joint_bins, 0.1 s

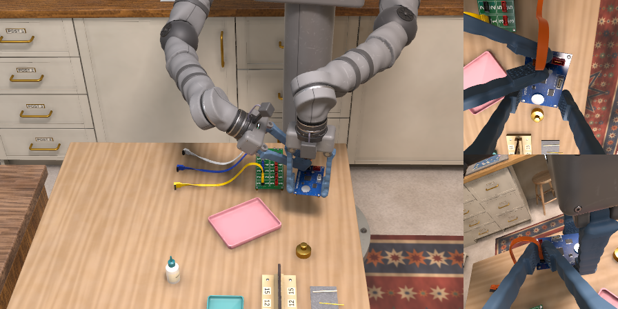R joints 57 13 -51 57 -103 83 -87, 636 66 130, -6 85 -53, 99 0 -11, 4. L joints 76 4 -67 39 101 -112 68, 695 81 106, 0 0 -100, 1 100 0, 59. Camera 1806 174 1091, -76 -18 -63, -21 98 -3

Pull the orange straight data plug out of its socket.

128 128 128 128 128 128 128 0 128 128 128 129 128 128 129 103
